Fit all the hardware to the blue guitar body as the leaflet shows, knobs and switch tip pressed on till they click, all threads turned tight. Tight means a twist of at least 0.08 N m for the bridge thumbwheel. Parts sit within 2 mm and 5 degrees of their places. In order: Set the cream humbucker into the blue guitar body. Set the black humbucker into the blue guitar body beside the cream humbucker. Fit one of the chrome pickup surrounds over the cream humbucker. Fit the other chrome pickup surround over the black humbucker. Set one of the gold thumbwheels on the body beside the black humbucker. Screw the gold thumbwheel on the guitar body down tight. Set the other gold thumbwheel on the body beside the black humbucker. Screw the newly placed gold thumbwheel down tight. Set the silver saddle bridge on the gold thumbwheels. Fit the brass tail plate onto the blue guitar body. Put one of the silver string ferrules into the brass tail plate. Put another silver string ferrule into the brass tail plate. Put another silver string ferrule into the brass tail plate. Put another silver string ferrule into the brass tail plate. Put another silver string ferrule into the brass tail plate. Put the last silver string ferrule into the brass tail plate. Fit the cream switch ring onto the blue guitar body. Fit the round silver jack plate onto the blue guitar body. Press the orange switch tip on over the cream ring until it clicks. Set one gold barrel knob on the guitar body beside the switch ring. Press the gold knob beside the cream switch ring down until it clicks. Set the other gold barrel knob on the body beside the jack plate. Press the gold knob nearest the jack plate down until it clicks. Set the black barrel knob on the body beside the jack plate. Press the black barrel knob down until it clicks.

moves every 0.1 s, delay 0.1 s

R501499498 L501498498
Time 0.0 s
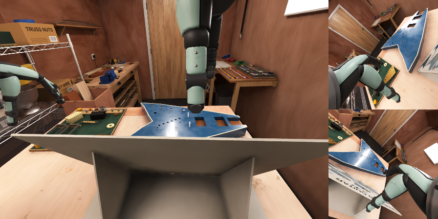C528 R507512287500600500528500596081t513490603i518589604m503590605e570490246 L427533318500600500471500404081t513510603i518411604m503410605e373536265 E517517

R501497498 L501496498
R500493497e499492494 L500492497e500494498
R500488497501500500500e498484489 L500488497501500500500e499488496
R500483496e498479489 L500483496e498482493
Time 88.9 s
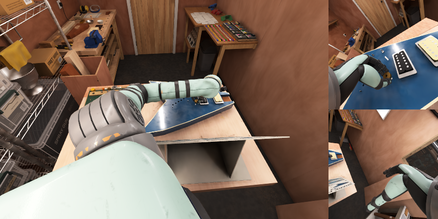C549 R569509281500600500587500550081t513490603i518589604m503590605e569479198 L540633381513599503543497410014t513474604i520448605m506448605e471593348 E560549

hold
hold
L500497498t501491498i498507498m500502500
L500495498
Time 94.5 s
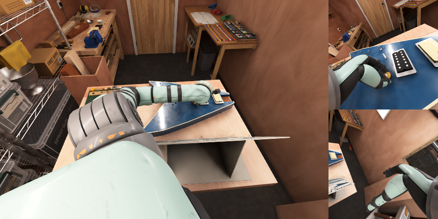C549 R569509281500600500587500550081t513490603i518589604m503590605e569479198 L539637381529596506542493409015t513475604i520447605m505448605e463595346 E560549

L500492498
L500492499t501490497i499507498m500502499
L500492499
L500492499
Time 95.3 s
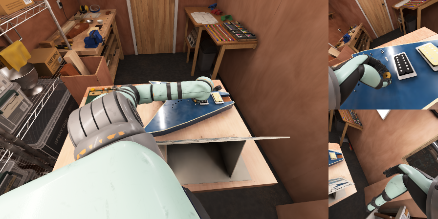C549 R569509281500600500587500550081t513490603i518589604m503590605e569479198 L540632381529595506542493409015t512475604i520447605m505448605e463594347 E560549

L499498498500500496500
L499498498500500495500
L500498498499500495500
L499499498499500495500
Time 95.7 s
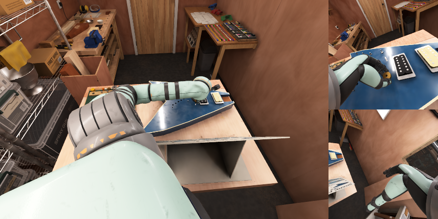C549 R569509281500600500587500550081t513490603i518589604m503590605e569479198 L540632380536593505541489410015t512475604i520447605m505448605e460593347 E560549

hold
L500499498
L500500498
L500501499
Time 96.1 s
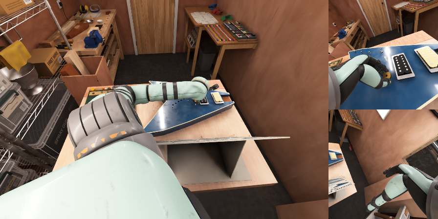C549 R569509281500600500587500550081t513490603i518589604m503590605e569479198 L540633380538592505541488410015t512475604i520447605m505448605e459594346 E560549

hold
L499500498
L499502498
L500504499t502489497
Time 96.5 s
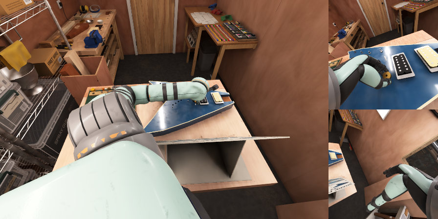C549 R569509281500600500587500550081t513490603i518589604m503590605e569479198 L540633381538592505541488410015t512475605i520447605m505448605e459594346 E560549

L500506499t502488496m500504498
L499497499t501486496i499508498m500504498
L499495499500500500500t501488496m500503498
Lt502488497i498511497m500504499
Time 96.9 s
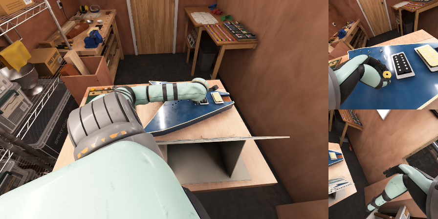C549 R569509281500600500587500550081t513490603i518589604m503590605e569479198 L540634381538592505541488410012t511473604i521446606m505451604e459594346 E560549

hold
hold
hold
L500497498
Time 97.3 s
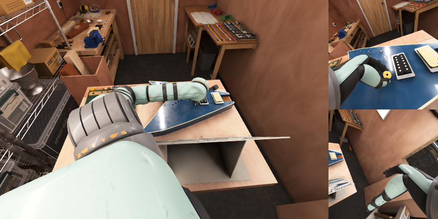C549 R569509281500600500587500550081t513490603i518589604m503590605e569479198 L540634381538592505541488410011t511473604i520447606m505452604e459594346 E560549

L500496498
L499496499500500499500
L498497499500500497500
L498498498499500496500
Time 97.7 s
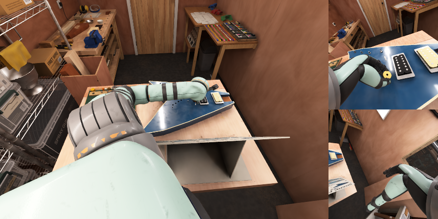C549 R569509281500600500587500550081t513490603i518589604m503590605e569479198 L540633380540591505541487410011t511473604i520447606m505452604e458594346 E560549

L498498498499500495500
L498498499500500495500t504487496m500501499
L498498499500500496500
L498499499499500496500
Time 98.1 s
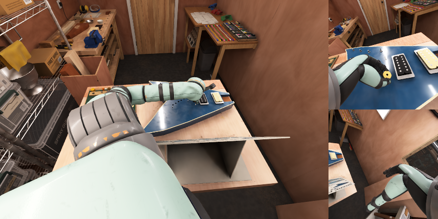C549 R569509281500600500587500550081t513490603i518589604m503590605e569479198 L539633380546589504540484410012t512473604i520447606m505452604e455593345 E560549

L499500499
L500500498
L500500498
L500501498
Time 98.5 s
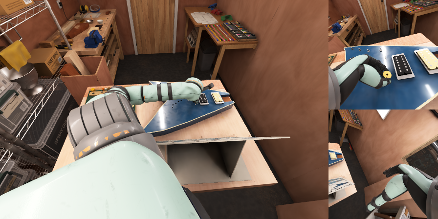C549 R569509281500600500587500550081t513490603i518589604m503590605e569479198 L539634380548588503539482410012t512473604i520447606m505452604e454594345 E560549

hold
L499502499
L499504499
L500498499
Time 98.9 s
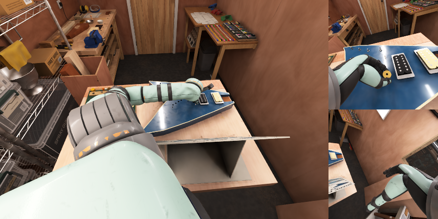C549 R569509281500600500587500550081t513490603i518589604m503590605e570479199 L539634381548587504539482410012t513473604i520446606m505452604e454594345 E560549

hold
hold
hold
hold
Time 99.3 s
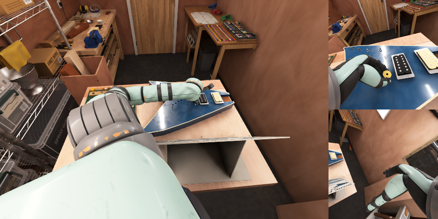C549 R569509281500600500587500550081t513490603i518589604m503590605e569479198 L539634380548588503539482410012t513473604i520446606m505452604e454594345 E560549

hold
hold
L499498498
L499496498t502488496
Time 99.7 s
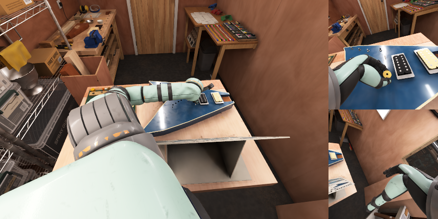C549 R569509281500600500587500550081t513490603i518589604m503590605e569479198 L539634380548588503539482410012t513473604i520446606m505452604e454594345 E560549

L500496499500500498500
L501497499500500496500
L500498498501500496500
L500500498
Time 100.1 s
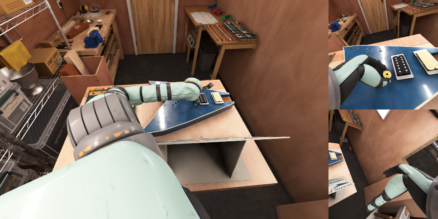C549 R569509281500600500587500550081t513490603i518589604m503590605e569479198 L539633380552586504539481410012t512473604i520446606m505452604e453594344 E560549

hold
L500500499
L499500499
L499500499
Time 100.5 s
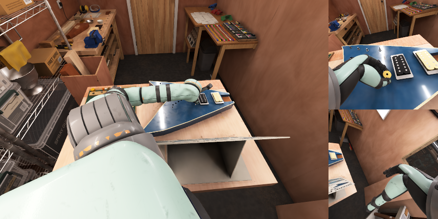C549 R569509281500600500587500550081t513490603i518589604m503590605e569479198 L539634380552585504538481410012t512473604i520446606m505452604e452594344 E560549

L499502499
L499503498
L499503498
L499504499
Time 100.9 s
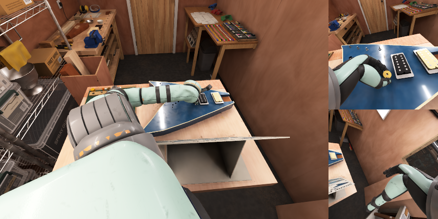C549 R569509281500600500587500550081t513490603i518589604m503590605e569479198 L539636380552585504538481410012t513473604i520446606m505452604e452595343 E560549

L499504499
L500498499
hold
hold
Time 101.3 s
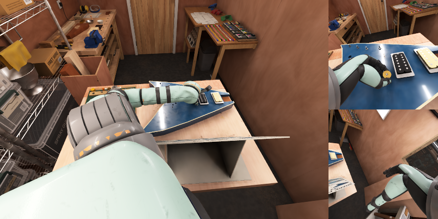C549 R569509281500600500587500550081t513490603i518589604m503590605e569479198 L539637381552585504538481410012t512473604i520447606m505451604e452595343 E560549

hold
hold
hold
Lt503489496
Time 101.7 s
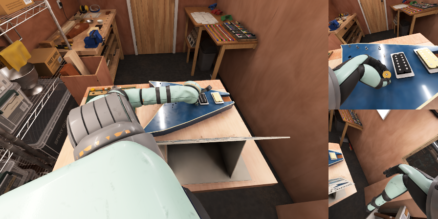C549 R569509281500600500587500550081t513490603i518589604m503590605e569479198 L539636380552585504538481410012t512473604i520447606m505451604e453595343 E560549

L500497498500500501500t501495499i499505499m500501500
L500497498500500503500t500501500i500499500m500499500
L500496499500501505500
L501496499499501507500t500502500i500498500m500498500
L502496499499501511500t501502500i500498500
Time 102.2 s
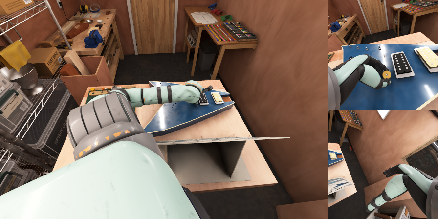C549 R569509281500600500587500550081t513490603i518589604m503590605e569479198 L539636380547588503539482410015t511475604i520445606m505450605e455595344 E560549

L502497499500501515500t501503500i500497500m500497500
L502498499500502516500t501505500i500496499m500494499
L502499499499502516500t501503500i500498499m500493499
L502499499499501516500m500494500
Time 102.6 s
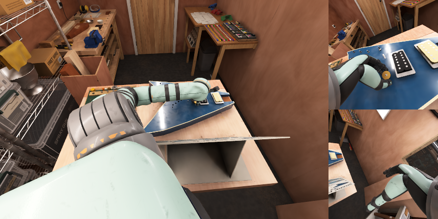C549 R569509281500600500587500550081t513490603i518589604m503590605e569479198 L540636381527596501540490409023t512479604i520442606m505445604e465595347 E560549

L503500499499501516500m500498501
L503499499500502515500
L502499498500502513500
L501499498m500501500
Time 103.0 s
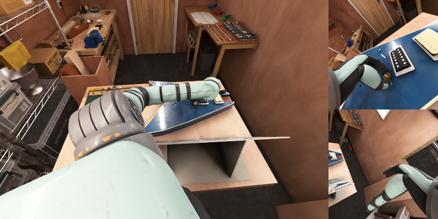C549 R569509281500600500587500550081t513490603i518589604m503590605e569479198 L540637381504600500539498408026t513480604i520441605m506441605e475596347 E560549

L500498499500500502500i500501500
L499498499
hold
hold
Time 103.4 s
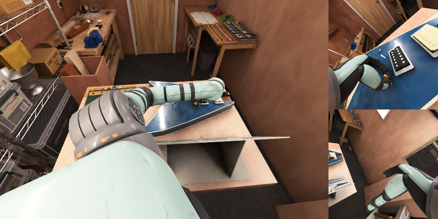C549 R569509281500600500587500550081t513490603i518589604m503590605e569479198 L540637381500600499539500408025t513480604i520442605m505442605e476596347 E560549

hold
L500499499500501500500t500496500i500505500m500505500
L499500499500503500500
L499500499500503500500t500496500i500505500m500505500
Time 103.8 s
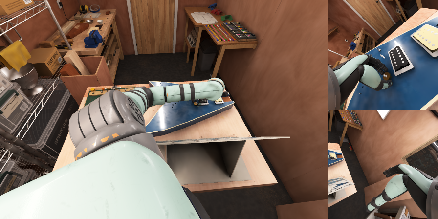C549 R569509281500600500587500550081t513490603i518589604m503590605e569479198 L540638381500600499537500407020t513477604i520446605m505445605e475595347 E560549

L499499498500506500500t500496500i500505500m500505500
L499498498500523500500t500501500i500505500m500501500
L499498498500541499500t500494499i499503499m500503499
L499498498500549499500t501487496i498506497m500506497e459470512
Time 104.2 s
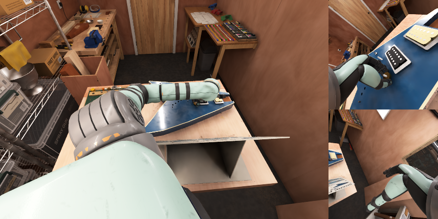C549 R569509281500600500587500550081t513490603i518589604m503590605e569479198 L540638381500600500504500400017t513477605i521448606m506447605e466591349 E560549

L499498498500552499500t502481493i498509496m499508496
L500498498499552499500t501483494
L500498498499551499500t501483494i499511497m499508497
L500498498499550499500
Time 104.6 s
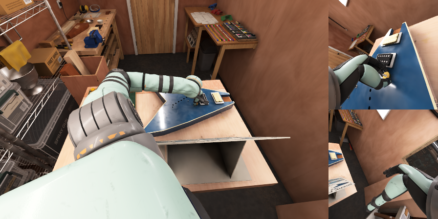C549 R569509281500600500587500550081t513490603i518589604m503590605e570479198 L540638381499600499433499426014t513474604i520447605m504448605e453577353 E560549

L500498498500549499500
L500498499500547499500t501484495
L500497499500545500500
L500497499500546499500
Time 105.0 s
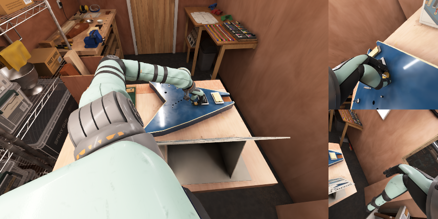C549 R569509281500600500587500550081t513490603i518589604m503590605e570479198 L540638381499600500401499488013t513474604i521449605m504449605e453569355 E560549

L500498499500549499500
L500498498500551499500
L500497498500552499500
L500498498500552500500
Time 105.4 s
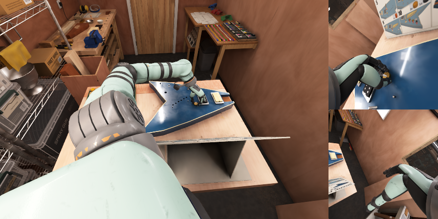C549 R569509281500600500587500550081t513490603i518589604m503590605e570479198 L540638381501600500419501559013t514474604i521449605m504449605e466578355 E560549

L500498498500552500500
L500497497500551501500
L500497497501552501500
L500497498501552500500t499483494i497510496
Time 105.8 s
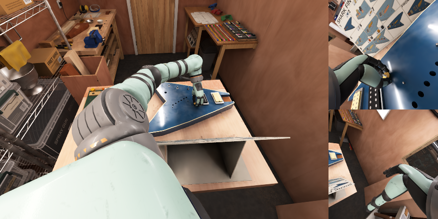C549 R569509281500600500587500550081t513490603i518589604m503590605e569479197 L540638381501600499483501599013t514474604i521449605m504449605e490578354 E560549

L500497498501552501500
L500497497502552501500
L500497497502552501500
L500497498501539501500
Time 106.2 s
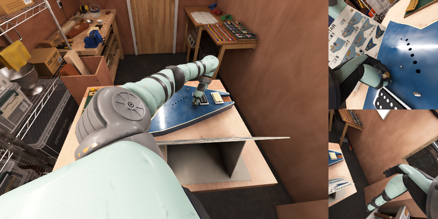C549 R569509281500600500587500550081t513490603i518589604m503590605e569479198 L540638381501600499557500582013t514474604i520448605m504449605e506576350 E560549

L499497498501517501500
hold
hold
L500495498500499500500t498488497i498507498m500505498
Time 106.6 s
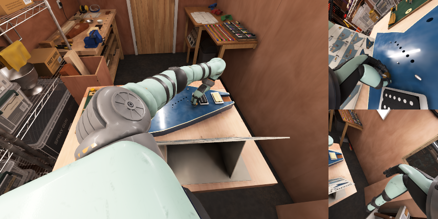C549 R569509281500600500587500550081t513490603i518589604m503590605e569479198 L540638381500600499568500573013t514474604i520448605m504449605e506577349 E560549

L500494498500494500500t500497499i499502499m500502499
L499494498501476501500t500501500i500499500m500499500
L499495497501456501500t500501500
L499496497500447500500t500502500i500499500m500499500
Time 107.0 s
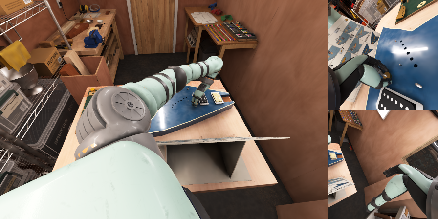C549 R569509281500600500587500550081t513490603i518589604m503590605e569479197 L540637381500600500538500593017t513476604i521446606m504447605e503576351 E560549

L499497498500446500500t501502500i500498500m500498500
L498498499500446500500m500497500
L497499499500445500500t501501500e440503509
L498499499500445500500i500499500m500498500
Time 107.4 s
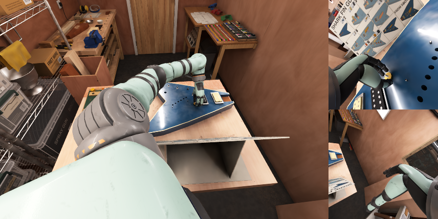C549 R569509281500600500587500550081t513490603i518589604m503590605e569479198 L540637381499600500458500591021t514478604i521444606m504445605e481578356 E560549

L499498498500445499500t499500500m501499500
L499498498500446499500t499500500m501499500
L499498498500446500500
L499499498501448500500
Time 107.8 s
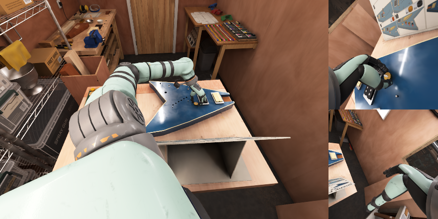C549 R569508281500600500587500550081t513490603i518589604m503590605e570479198 L540637381498600499405499530022t513478605i521444606m505444605e459574355 E560549

L499499498501451499500
L499499497500455499500
L500499496500458499500e491501497
L501498497500457499500e494525492
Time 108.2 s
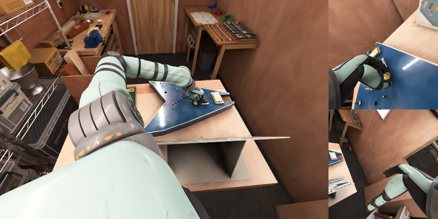C549 R569509281500600500587500550081t513490603i518589604m503590605e569479198 L540637380499600499407499462022t513478605i521444606m505444605e452568356 E560549

L500498499500452500500
L499498500501447500500e513535492
L500497500502445500500
L500498499501445501500
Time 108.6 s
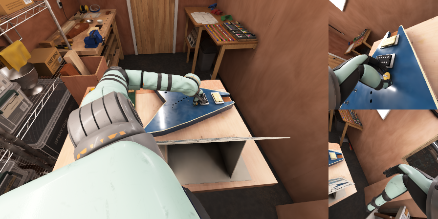C549 R569509281500600500587500550081t513490603i518589604m503590605e570479198 L540637381501600499460499408022t513478605i521444606m505443605e457582352 E560549

L500498499501445501500
L500499498501448502500
L500500498500462502500
L500501498500478501500
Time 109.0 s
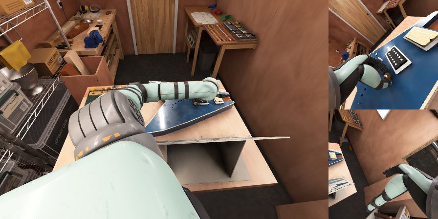C549 R569509281500600500587500550081t513490603i518589604m503590605e569479198 L540637381501600499530499405022t513478605i521444606m505443605e473594348 E560549

L499501497501490501500
L498499498501497501500
hold
hold
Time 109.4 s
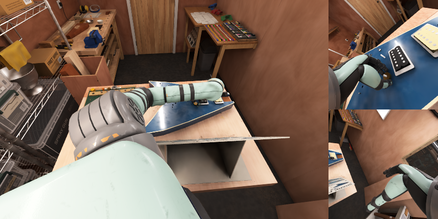C549 R569509281500600500587500550081t513490603i518589604m503590605e569479198 L540638381500600500539500408022t513478605i521444606m505443605e475596347 E560549

L501498498500501500500t500496500i499505500m500504500
L501498498500503500500t500495500i499507500m500505500
L500498498500504500500t500495500m500505500
L499499498500507500500t500499499i500503499m500501499
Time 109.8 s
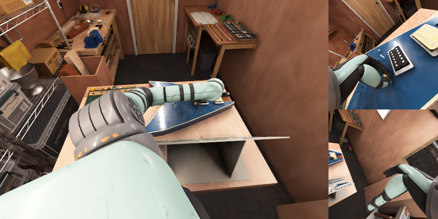C549 R569509281500600500587500550081t513490603i518589604m503590605e569479198 L540638381500600500536500407017t513476605i520447606m505446606e475596347 E560549

L499499498500522500500t500492498i499505498m500504498
L499499498499540500500t501484495i499508497m500506497
L499498498499548500500t501480493i498511496m500508496
L499498498500549499500e463468510
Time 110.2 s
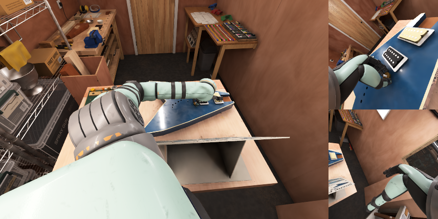C549 R569509281500600500587500550081t513490603i518589604m503590605e569479198 L540638381499600499486499401014t513474604i520448606m505448605e462588350 E560549

L500498499500550499500i498511496m500508497
L500498499500550499500m500509497
L500498498499550499500
L500498498499550500500
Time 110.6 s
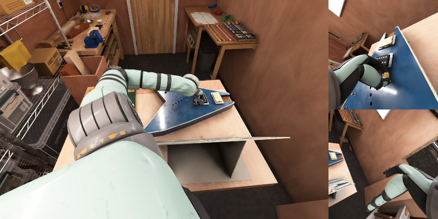C549 R569509281500600500587500550081t513490603i518589604m503590605e570479198 L541638381499600499422499438013t513473604i520448605m505447605e452574354 E560549

L499498499500547499500
L500498500500545499500
L500498500500546499500
L500498499500549499500
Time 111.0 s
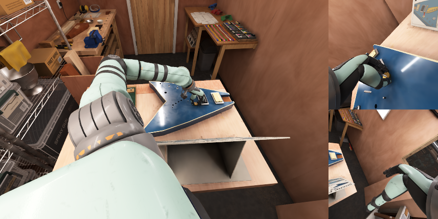C549 R569509281500600500587500550081t513490603i518589604m503590605e570479198 L540638381499600500400499503013t514474604i521448605m505448605e455571356 E560549

L500498498500550499500
L501498498500550499500
L501497498500550500500
L501497497500551500500
